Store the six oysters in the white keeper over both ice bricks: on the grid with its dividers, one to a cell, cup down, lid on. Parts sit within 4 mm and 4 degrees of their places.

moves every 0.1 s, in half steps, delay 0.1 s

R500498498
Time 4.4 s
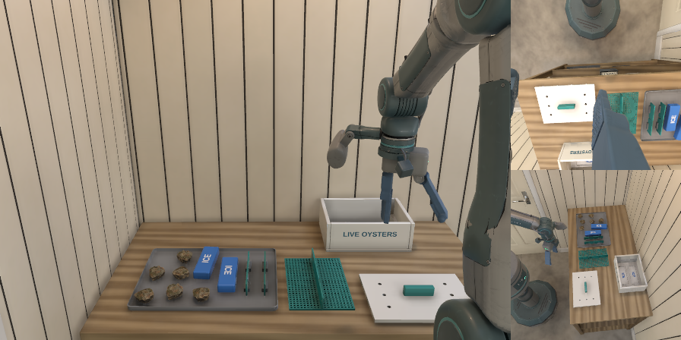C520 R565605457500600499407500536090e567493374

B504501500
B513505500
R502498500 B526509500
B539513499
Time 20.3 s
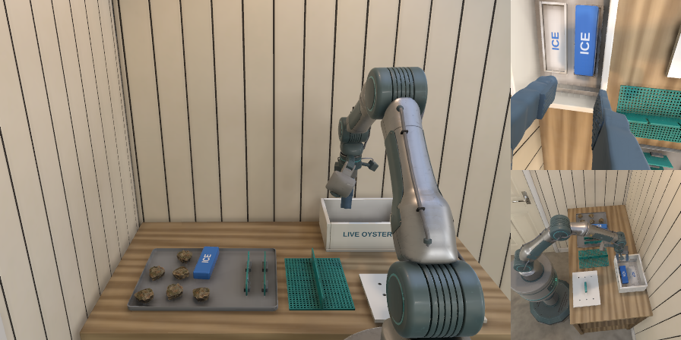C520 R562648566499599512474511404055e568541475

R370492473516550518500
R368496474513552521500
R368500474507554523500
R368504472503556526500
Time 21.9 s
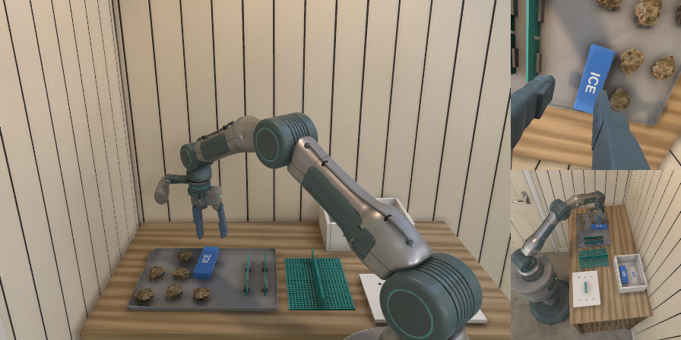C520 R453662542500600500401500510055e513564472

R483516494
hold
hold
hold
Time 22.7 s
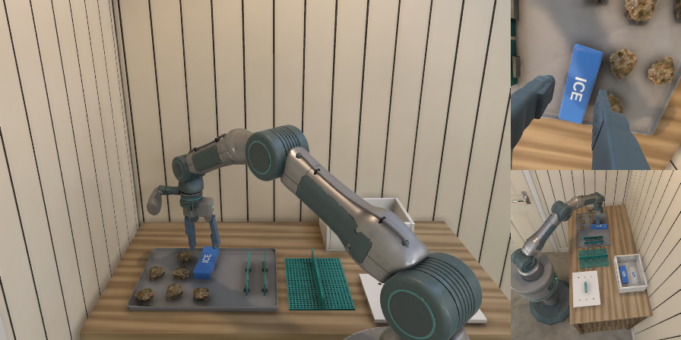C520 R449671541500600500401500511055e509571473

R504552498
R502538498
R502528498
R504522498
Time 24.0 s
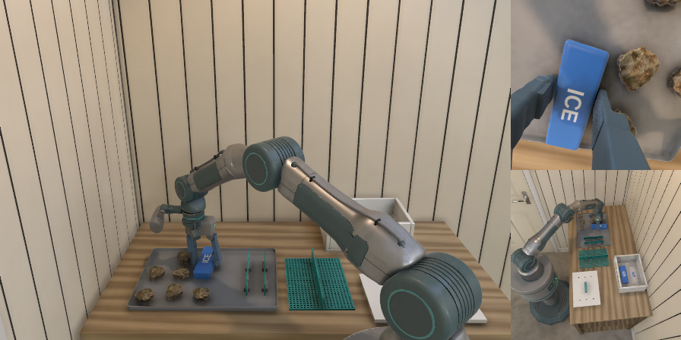C520 R450684541500600500401500511055e507578476

hold
hold
hold
hold
R502480496
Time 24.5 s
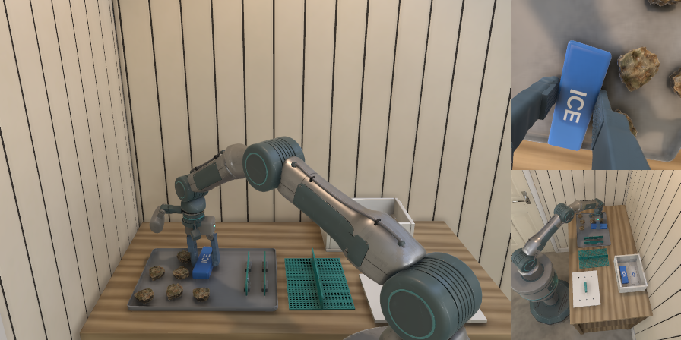C520 R450684541500600500401500511049e507578476

R504460498
R519434504500498500500
R540420511500492500500
R571420522500482500500
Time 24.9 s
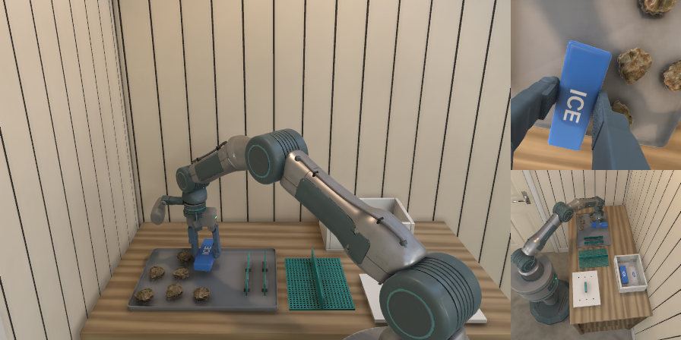C520 R452675542499600500400499509049e509574475

R600430530500474500500
R615442536500466500500
R619452538500460498500
R622462540500456496500
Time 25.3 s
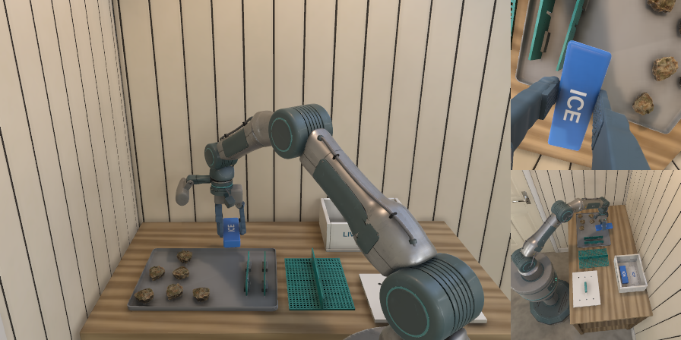C520 R473662549498600500401498487049e521560475

R624466539500454498500
R624470539500450498500
R626474539502446498500
R626476541502446498500
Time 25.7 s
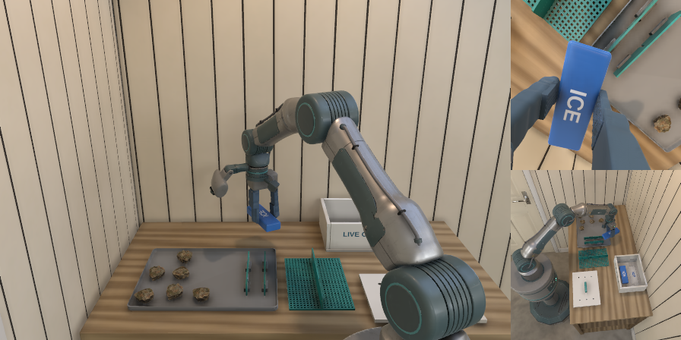C520 R499656559499600500412499453049e535554478

R626478541500446498500
R626482541500444498500
R626486541502444498500
R626486539502448498500
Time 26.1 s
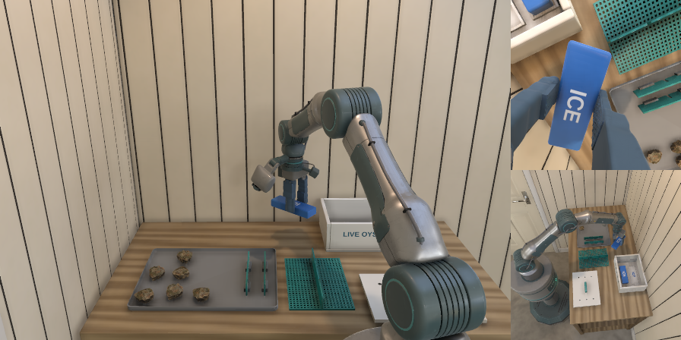C520 R526652569498600499438499421049e548552482

R626488539502450498500
R626490541502452498500
R626492541502456498500
R626496541502460498500
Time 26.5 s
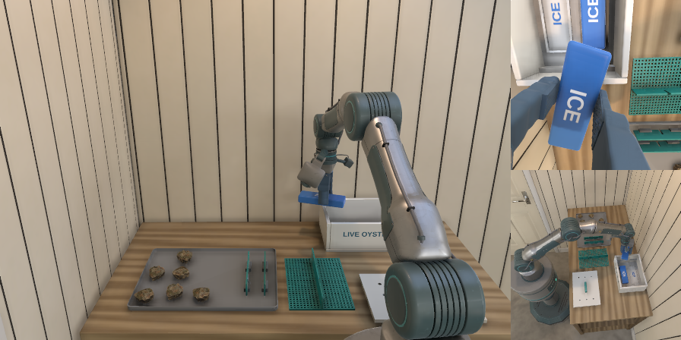C520 R553651578499600500471499404049e561556486

R626500541502466498500
R622508540502474498500
R611514537502482500500
R580520525502490500500
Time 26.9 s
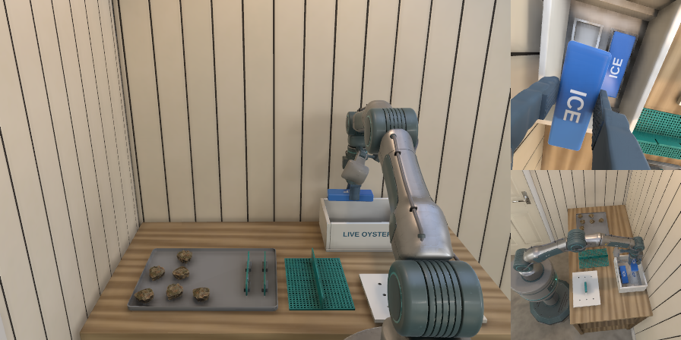C520 R579652588499600500494499400049e574566493

R548522512
R519512504
R506500499
hold
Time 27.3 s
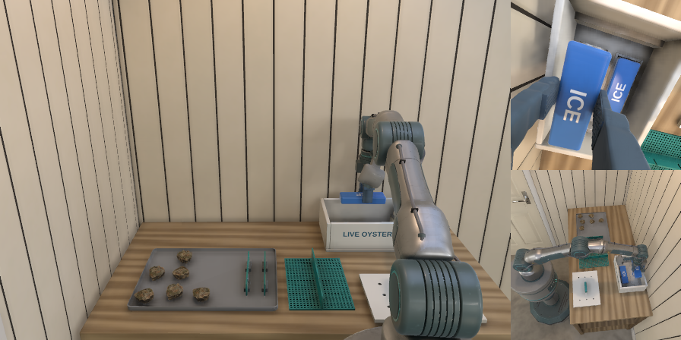C520 R588656591499600500497500400049e580575497

R500496496500500500500
hold
hold
hold
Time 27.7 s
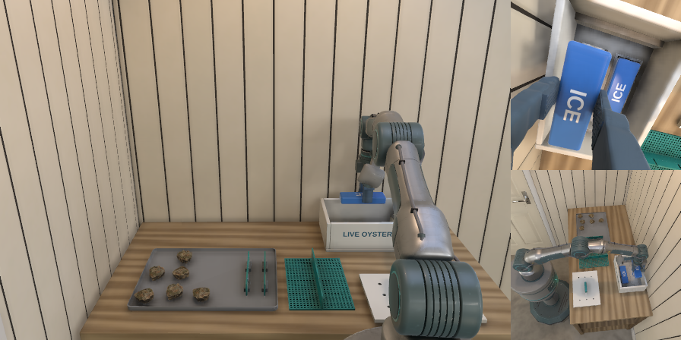C520 R588656591500600500497500400049e580575497

hold
hold
R499494494
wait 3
R503518496502500498500
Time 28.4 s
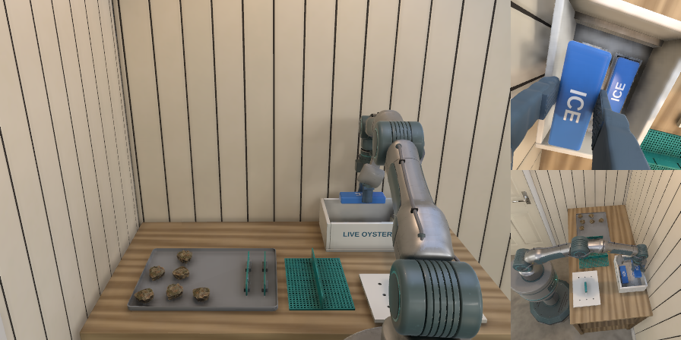C520 R588656591500600500497500400049e579575497

R505540495501498494500
R505558495501498494500
R504562498501498494500
R502558496
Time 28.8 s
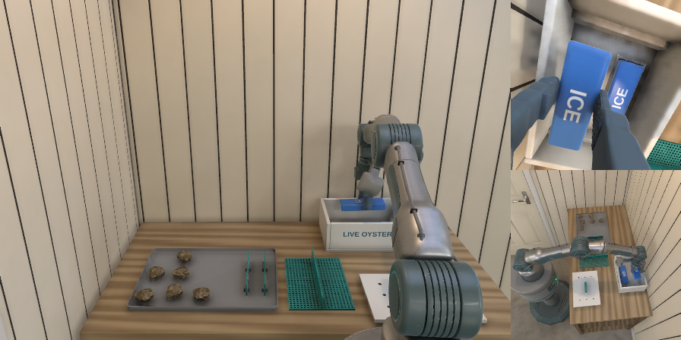C520 R589664591503600500498500400049e579577498

R502550496
R502540498
R502532500
R500522498
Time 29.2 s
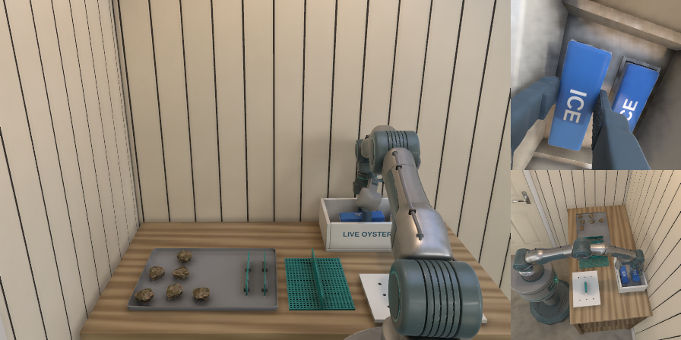C520 R589676591504600500498500400049e579582499

R500512498
R496506497
R494504497
R496502497500500502500
